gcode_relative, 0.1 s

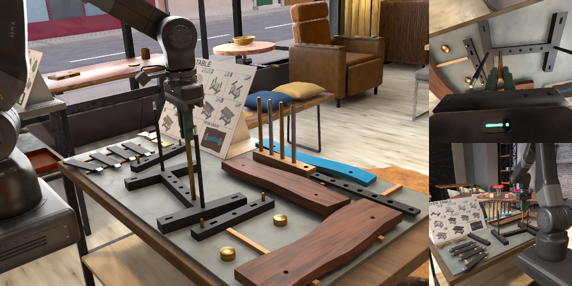R 431 -197 207, 0 1 -100, 17 99 1, 11. Base. Camera -71 -1003 532, 55 76 -35, 79 -60 -8

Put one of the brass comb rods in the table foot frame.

G91 G1 X0.0 Y0.2 Z-2.3 A-0.1 B-0.1 C0.0 S0.1
